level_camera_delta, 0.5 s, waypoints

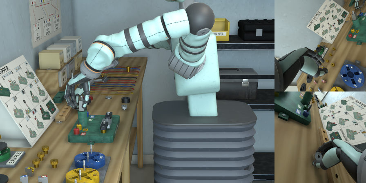R -264 600 1995, 0 100 0, -69 0 -72, 22, tips 13 22 104, 21 56 105, 5 56 105. L -187 400 1362, 0 100 0, 92 0 -39, 19, tips 13 -23 105, 20 -55 105, 5 -55 105. Base. Camera 617, 0 26 97, 100 1 0

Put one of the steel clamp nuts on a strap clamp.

R501445497500500500486t500504499i499497499m500498500 L500500500500500500501t500500500m500499500 B500500500
